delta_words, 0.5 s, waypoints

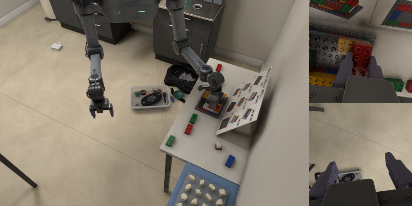R -312 1116 792, 0 100 0, -100 0 -9, 94. L 350 1124 859, 13 99 -8, -50 0 -87, 30. Base. Camera 1193, -1 79 62, 100 1 0

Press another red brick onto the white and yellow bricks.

R left 1 L left 1 down 6 away 1 tipaway 0 close 30 B500500500
